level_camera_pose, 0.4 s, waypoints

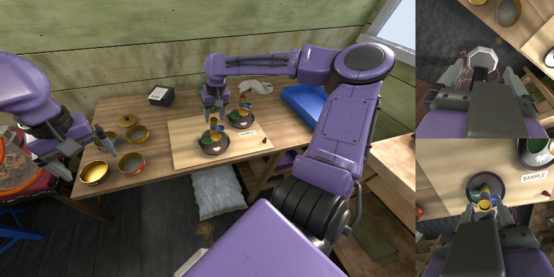R 30 442 492, -1 100 0, 97 1 26, 52. L -285 337 209, 0 100 0, 77 0 63, 94. Camera 603, 1 76 65, 100 -1 0
R508610373499600500597501526052 L429584302500600500577500563094

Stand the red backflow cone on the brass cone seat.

R515595366499600500596501526052
